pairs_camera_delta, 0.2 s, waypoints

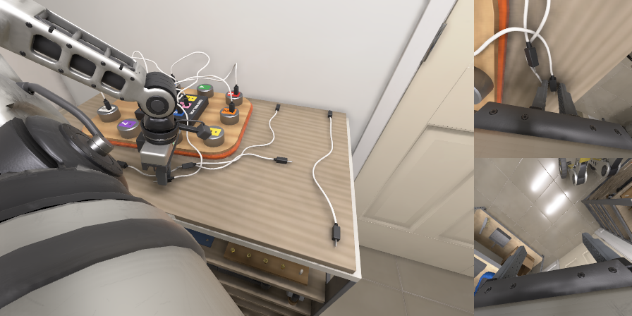R 479 211 -32, 0 73 69, -66 -52 55, 110. L -172 41 514, -18 71 68, -3 69 -73, 21. Base. Head 49 43. Camera 423, 0 -73 -69

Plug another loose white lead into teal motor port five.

R: position x=+0 y=+0 z=+0 | L: position x=+4 y=-23 z=-10 rotation rx=+0.1 ry=-0.2 rz=-0.9 | base forward=+0 left=+0 turn_left=+0.0 | head pan=-0.1 tilt=+0.0
